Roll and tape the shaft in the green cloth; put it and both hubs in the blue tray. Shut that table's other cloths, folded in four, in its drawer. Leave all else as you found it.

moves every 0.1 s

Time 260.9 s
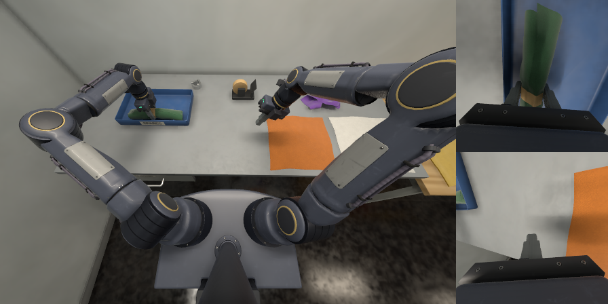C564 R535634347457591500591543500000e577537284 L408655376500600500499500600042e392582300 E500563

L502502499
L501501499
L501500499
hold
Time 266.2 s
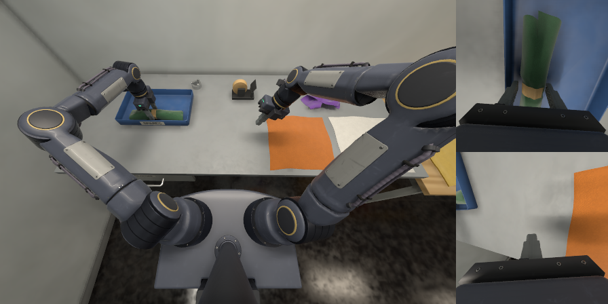C564 R535634348457590500590543500000e577537285 L408652376500600500499500600057e392581300 E500563

L502472501
L503472502
L505477504501498500500
L507482506501496500500
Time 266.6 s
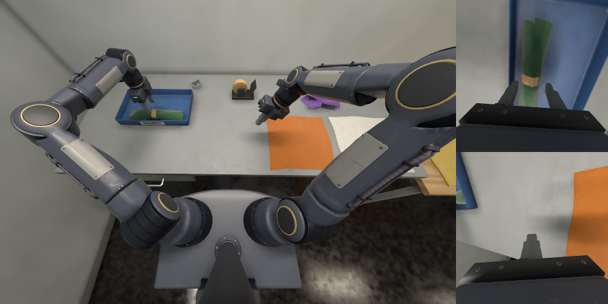C564 R535634348457590500590543500000e577537285 L410641378500600501498499600057e395576300 E500563

L505490504501496500500
Le500503502
hold
hold
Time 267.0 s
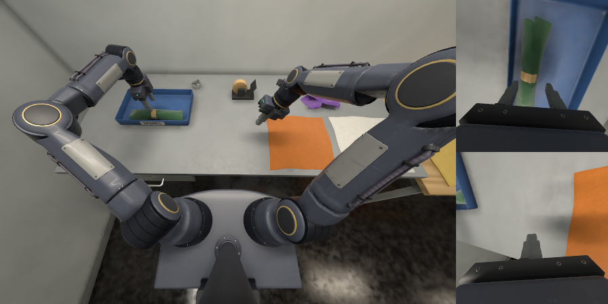C564 R535634348457590500590543500000e577537285 L410640379500600501495499600057e395576301 E500563

L506495504502493499528
L511491509503487498500
L514489513504483497500
L515491515505482497500
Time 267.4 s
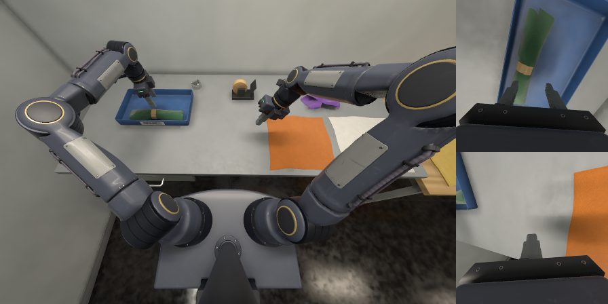C564 R535634348457590500590543500000e577537285 L415637383502600506476495597057e397575302 E500563

L516492516505482498500
L517492517505482498500
L517493517505483498500
L517493517505483498500
